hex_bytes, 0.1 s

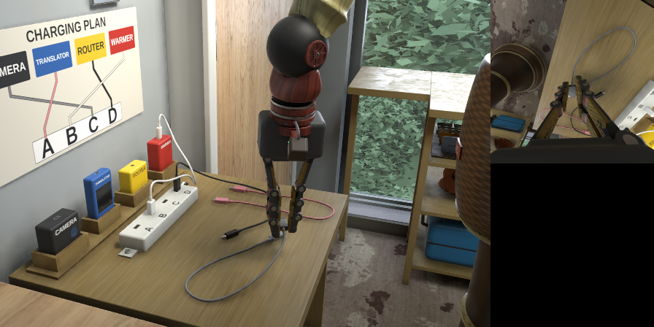R 64 390 690, -2 100 9, -100 -2 -7, 15. Base. Camera 457, 0 39 92, 100 -1 0

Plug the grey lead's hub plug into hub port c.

7BF82A7B77E07DF5E3FFC800800800
